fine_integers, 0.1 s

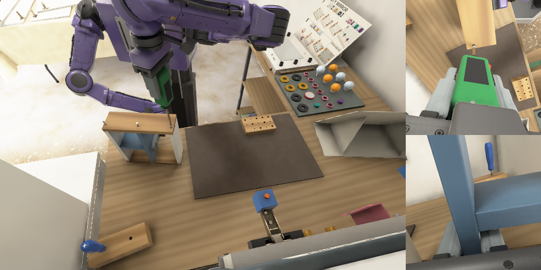R 452 89 101, 98 18 0, 18 -98 0, 20. L 435 204 443, 1 0 -100, -98 19 -1, 46. Base. Camera 791 418 799, -54 -15 -83, -25 97 -2
45193,8867,10069,-21247,-1923,-21285,2034,43545,20413,44252,-19896,24222,-82,4619,0,0,0

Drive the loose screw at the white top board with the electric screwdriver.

45117,8839,10063,-21245,-1927,-21278,0,43549,20431,43378,-19918,24244,6,3593,-2,0,1
